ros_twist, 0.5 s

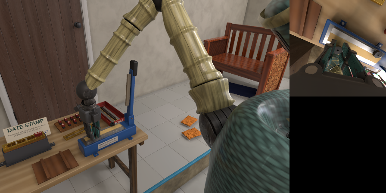R 519 -532 101, -1 -1 -100, -79 -61 1, 20. Base. Camera 415 259 695, -16 -87 -46, -98 18 0

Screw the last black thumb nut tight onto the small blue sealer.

twist: {linear: {x: 0.001, y: 0.000, z: -0.009}, angular: {x: 0.00, y: 0.00, z: 0.00}}
gripper: {position: 0.012}
cmd_vel: {linear: {x: 0.000, y: 0.000}, angular: {z: 0.000}}
